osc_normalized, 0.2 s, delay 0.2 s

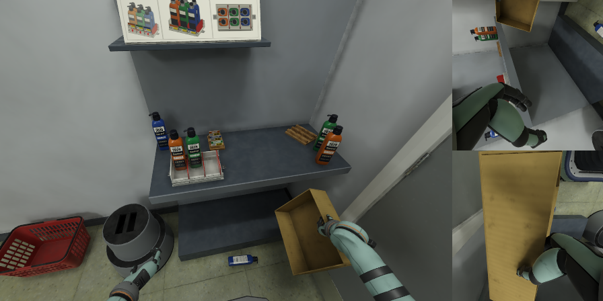R 361 -479 788, 73 -62 -28, 1 41 -91, 0, tips 13 34 104, 16 45 105, 4 44 105. L 332 190 810, 67 36 -65, -49 87 -3, 45, tips 13 -10 104, 17 -68 106, 3 -69 105. Base. Head -11 38. Camera 112 -17 1434, 73 -15 -67, -19 -98 1

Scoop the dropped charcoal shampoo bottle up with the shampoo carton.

[0.007, 0.005, -0.231, 0.000, 0.000, 0.000, 1.00, 0.000, 0.000, 0.000, 0.000, 0.000, 0.000, 0.000, 0.000, 0.000, 0.000, 0.000, 0.000, 0.000, 0.000, 0.000, -0.11, 0.000, 0.000, 0.000, 0.000, 0.000, 0.000, 0.000, 0.000, 0.000, 0.000, 0.000, 0.000, 0.000, 0.000]
